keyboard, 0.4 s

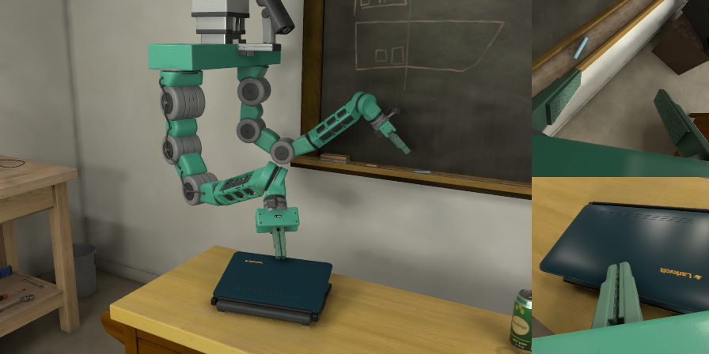R 44 549 1244, 10 70 -71, -99 0 -14, 2. L 552 419 2064, 69 72 1, 1 0 -100, 104. Base. Camera 634, 0 26 97, 100 -1 0

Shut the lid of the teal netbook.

R> d2 f31 w8 k1 l1 z4
